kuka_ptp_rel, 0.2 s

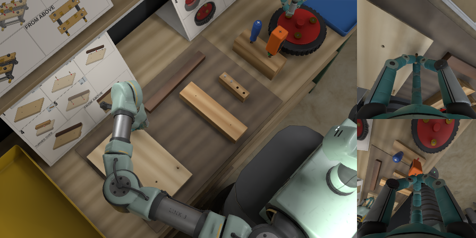R joints 130 62 -112 100 -114 125 -10, 439 -389 309, 0 0 -100, -100 -4 0, 0, tips 0 -7 146, 8 4 148, -5 5 147. L joints 82 26 -89 75 -129 104 -13, 584 156 62, -1 1 -100, 86 -50 -1, 2, tips 0 8 146, 9 -5 146, -8 -4 146. Torso joints 367. Base. Camera 139 399 1345, 26 -26 -93, -72 -70 0

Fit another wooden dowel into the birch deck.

L: PTP_REL {A1 0.22, A2 -1.80, A3 -1.27, A4 -2.98, A5 0.34, A6 1.06, A7 -1.64}
L: GRIP(0.5)
